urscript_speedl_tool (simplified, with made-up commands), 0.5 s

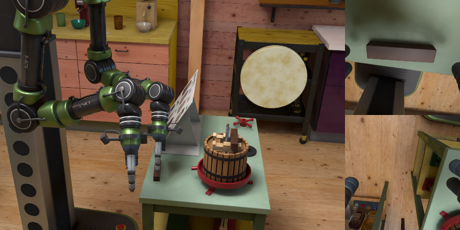R -105 669 965, 0 100 0, -10 0 100, 106, tips 0 -62 145, 12 61 146, -12 61 147. L -33 783 1236, 0 100 1, -5 1 -100, 121, tips 0 69 146, 12 -69 147, -12 -69 147. Base. Camera 856, 1 44 90, 100 -2 0

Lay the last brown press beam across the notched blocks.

right: speedl(in_tool([0.000, 0.000, 0.000, 0.00, 0.00, 0.00]), a=5)
right: rq_move(38)
right: set_thumb([0.000, 0.000, 0.000])
right: set_index([0.000, 0.000, 0.000])
right: set_middle([0.000, 0.000, 0.000])
left: speedl(in_tool([-0.005, 0.000, 0.009, 0.00, 0.00, -0.01]), a=5)
left: rq_move(11)
left: set_thumb([0.000, 0.000, 0.000])
left: set_index([0.000, 0.000, 0.000])
left: set_middle([0.000, 0.000, 0.000])
set_base([0.000, 0.000, 0.000])
